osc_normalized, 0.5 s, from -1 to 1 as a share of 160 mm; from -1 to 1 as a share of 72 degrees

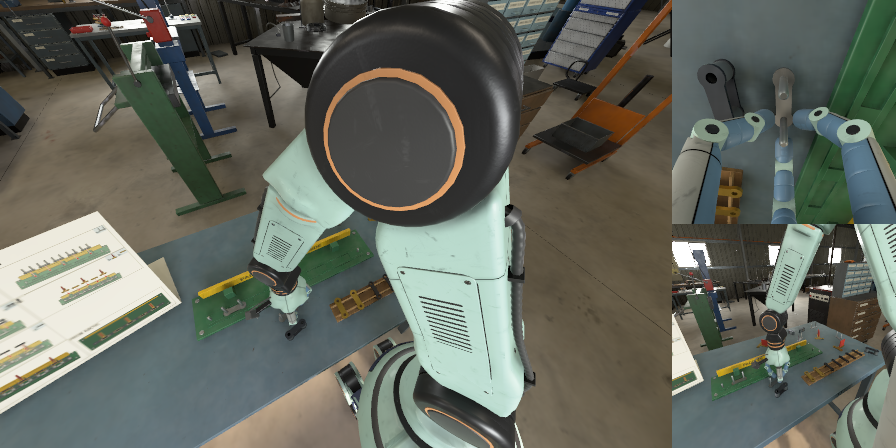R 271 181 23, 0 0 -100, 95 -32 0, 21, tips 0 -18 147, 16 9 147, -16 9 146. Base. Head -28 52. Camera 40 175 642, 54 -29 -79, -47 -88 0

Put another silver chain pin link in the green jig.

[-0.001, -0.001, -0.002, 0.000, 0.000, 0.000, 0.92, 0.000, 0.053, 0.001, -0.049, -0.024, -0.002, 0.040, -0.027, -0.002, 0.000, 0.000, 0.000, 0.000, 0.000]
